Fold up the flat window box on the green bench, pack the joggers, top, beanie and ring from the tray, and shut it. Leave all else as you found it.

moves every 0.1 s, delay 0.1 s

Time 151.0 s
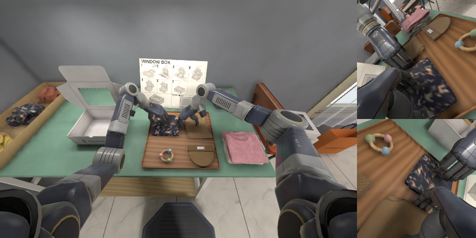C549 R516642359525597499403525502067t515507624i521588625m504588625r487588621l472590609e582580307 L471639362500600500400500503040t515480624i521426625m504425625r487425622l473423609e435614296 E500549

R513500499
R513500499
R509501499i500497500m500498500
Ri500494500m500496500 Lt501501501
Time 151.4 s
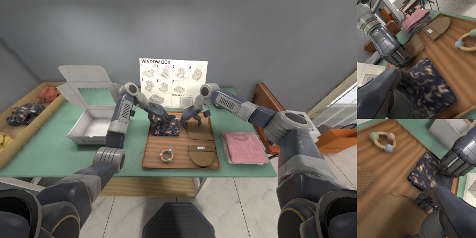C549 R520642359525597499403525502070t515507624i521592625m504591625r487589621l472590609e585581306 L471639362500600500400500503039t515480624i521425625m503425625r487425622l473423609e435614296 E500549

Ri500493500m500495500r501498501 Lt501502501i501500501
Ri500493500m500494500
R503500500i500493500 Lm501500500
R503495500i500493501m500494500r500499500 Lt501503500
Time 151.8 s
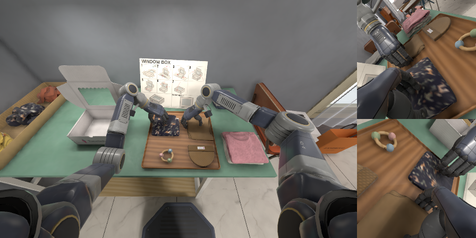C549 R520642359525597499403525502068t515506624i521590625m504589625r488588622l472590609e585581306 L471639362501600500400501503039t515480625i521426626m503425625r487425622l473423609e435614296 E500549

R504488500500501500500i500493501
R506479500500501502500 Lt500503500
R509473499500500505500e511491496
R513472499500500508500i500494500r500501500e515493493 Li499500500
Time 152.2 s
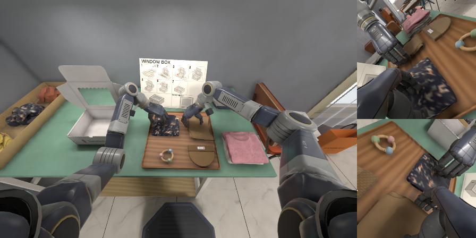C549 R521636359522597499403522503066t515506624i521588626m504587625r488587622l472590609e588578305 L471639362501600500400501503040t515480624i522426626m504425625r487425622l473423609e435614296 E500549

R515473499500500510500
R516478500501500511500 Li499499499
R516483500501500512500
R516486500500500513500
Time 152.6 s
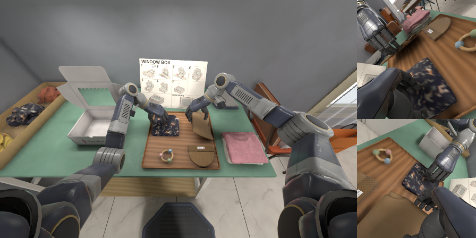C549 R526625359507600500400507503065t515506624i521586625m504586625r488588622l472590609e595580300 L471639362501600500400501503040t515481624i521426625m504425625r487425622l473423609e435614296 E500549

R516488499499500513500i499496500
R516490499500500513500i499497500m500499499 Li501500500
R516491499500500513500 Lt501501500i501499500
R516492499500500513500i500498500m500501500e508510488 Lt501495500i500502500m500501500
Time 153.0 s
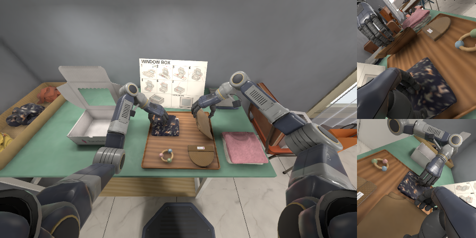C549 R532620359487599501401487502064t515506624i520585625m504585625r488588622l472590609e599586294 L471639362500600500400500503041t515481624i521425625m504426625r487425622l473423609e435614296 E500549

R516493499500500513500 Lt501490499i500504500m500502500
R517493499500500513500i500499500m500502500 Lt501489499m500503500
R517494499500500513500 Lt501491499i500503500
R518495499500500513500i501500500m500501500 Lt500498500m499500500
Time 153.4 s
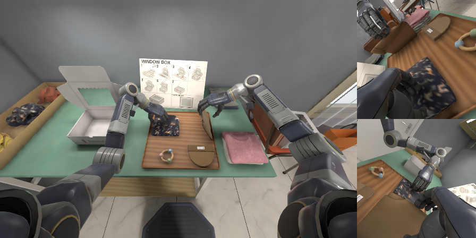C549 R539617359467595501406467502065t515506624i521585625m504587625r488588622l472590609e602590289 L470639362500600500400500503031t516474624i521428625m504428625r487425622l473423609e435614296 E500549

R518496499500500513500 Lt500503500i500500501
R517498499500500513500i500501500 Lt500504500i500499500
R517500499500500513500i500502500 Lt500505500i500498500m500499500
R518500499500500513500
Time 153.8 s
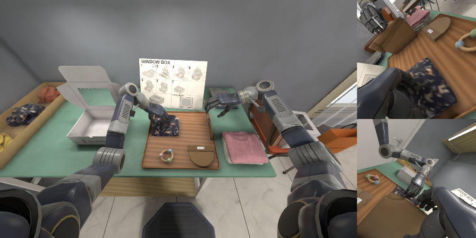C549 R546616359449586501414449502065t515506624i521586625m504587625r488588622l472590609e601595286 L471639362501600500400501503031t516475623i521429625m504428625r487425622l473423609e434614296 E500549

R518500499501500513500i500501500e498504499 Lt499504501m500499500
R517502499501500513500
R517502499500500513500 Li500497501
R516499499500500511500 Lt500504501
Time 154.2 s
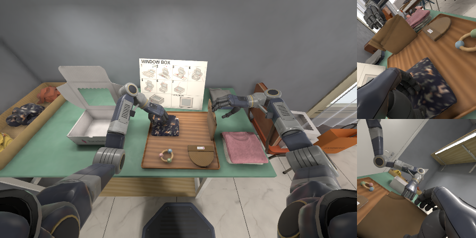C549 R553616359433574502426433502066t515506624i521587625m504587625r488588622l472590609e600598286 L470639362501600500400501503033t515475623i521429625m504427625r487425622l473423609e434614296 E500549

R515496499500500507500
R508496499500500504500
R502498499
hold
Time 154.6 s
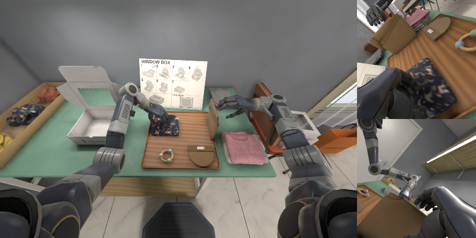C549 R558615358425566502434425502066t515506624i521587625m504587625r488588622l472590609e599598286 L470639362501600500400501503033t515476624i521429625m504427625r487425622l473423609e434614296 E500549

Lm500499500
hold
hold
hold
R498500499
